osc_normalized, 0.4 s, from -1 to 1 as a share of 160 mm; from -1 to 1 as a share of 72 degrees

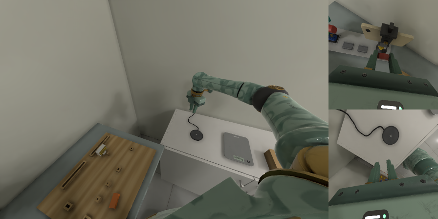R 509 -421 1049, 1 0 -100, -100 -9 -1, 20. L 320 517 1011, 28 61 -74, 91 -41 1, 30. Base. Camera 104 -34 1526, 68 -31 -67, -41 -91 0

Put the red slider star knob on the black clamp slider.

[0.000, 0.000, 0.000, 0.000, 0.000, 0.000, 0.64, 0.008, 0.006, 0.002, -0.010, 0.012, 0.000, 1.00, 0.000, 0.000, 0.000]
